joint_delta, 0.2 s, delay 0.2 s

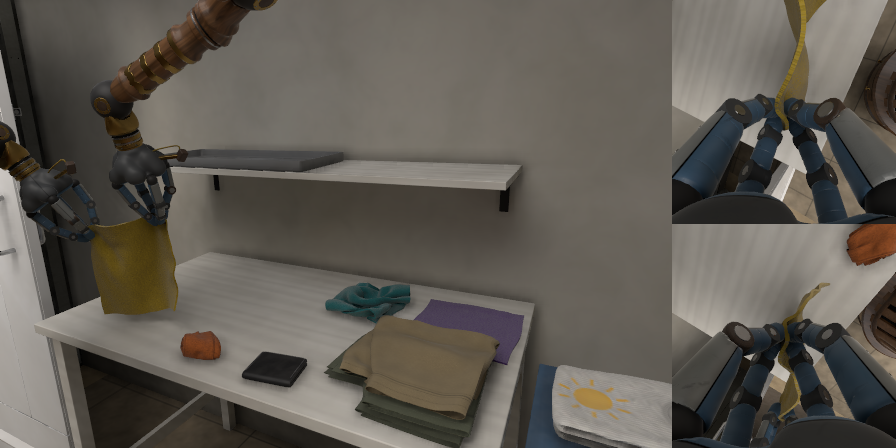R joints 16 97 -117 117 64 -65 -51, 580 51 305, 30 4 -95, -90 34 -27, 2, tips 0 -10 179, 12 3 180, 2 11 183, -13 -4 181. L joints 17 -9 -2 137 26 -106 58, 509 229 263, 41 -33 -85, -51 -85 9, 1, tips 0 11 180, 13 -3 180, 1 -9 183, -12 3 181. Torso joints 543. Base. Camera -153 -836 545, 85 46 -25, 47 -88 -3

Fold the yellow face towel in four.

R493474483498463487568498t500517490i474497483m498469481r528504481 L476516465520390460528499t500481489i473503483m499532481r527497482 B500500500
